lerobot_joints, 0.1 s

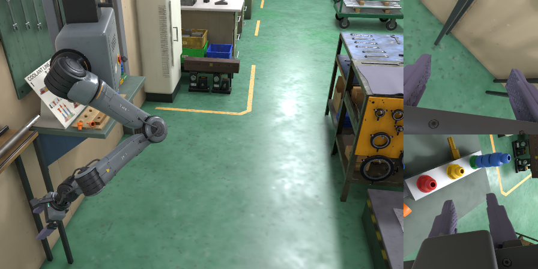R joints -8 126 -87 125 -2 -42 113, 12 -720 960, -8 -69 -72, -28 -68 68, 39. L joints -51 -10 45 127 -55 -22 -136, 196 379 818, 66 -7 -74, 26 -91 32, 94. Torso joints 457. Base. Camera -275 1398 1791, -8 -84 -53, -99 10 -1
{"right_j1.pos": -7.7, "right_j2.pos": 125.6, "right_j3.pos": -87.2, "right_j4.pos": 124.6, "right_j5.pos": -2.4, "right_j6.pos": -42.4, "right_j7.pos": 112.9, "right_grip.pos": 42, "left_j1.pos": -50.7, "left_j2.pos": -9.8, "left_j3.pos": 45.5, "left_j4.pos": 127.3, "left_j5.pos": -54.9, "left_j6.pos": -21.5, "left_j7.pos": -136.3, "left_grip.pos": 100, "t1.pos": 456.9, "forward.pos": 0.0, "left.pos": 0.0, "turn_left.pos": 0.0}

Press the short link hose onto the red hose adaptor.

{"right_j1.pos": -12.1, "right_j2.pos": 124.2, "right_j3.pos": -75.3, "right_j4.pos": 128.7, "right_j5.pos": -21.8, "right_j6.pos": -43.5, "right_j7.pos": 105.1, "right_grip.pos": 42, "left_j1.pos": -50.8, "left_j2.pos": -9.8, "left_j3.pos": 45.5, "left_j4.pos": 127.2, "left_j5.pos": -55.0, "left_j6.pos": -21.5, "left_j7.pos": -136.3, "left_grip.pos": 100, "t1.pos": 456.8, "forward.pos": -0.2, "left.pos": 0.0, "turn_left.pos": 0.0}
